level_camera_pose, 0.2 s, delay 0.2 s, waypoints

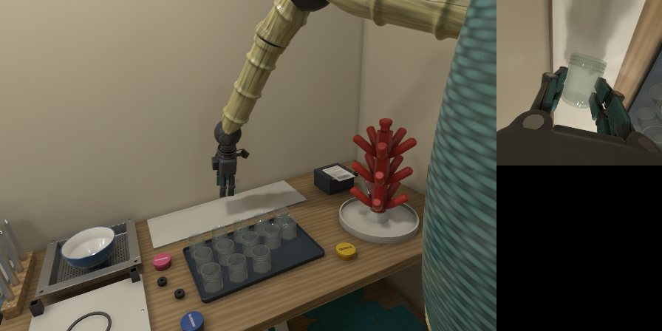R -135 551 1029, -17 96 24, 22 28 -94, 50. Camera 673, -4 42 91, 100 9 0
R466638507483596524522528406050

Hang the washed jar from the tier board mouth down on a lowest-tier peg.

R474631506458583536513545411041
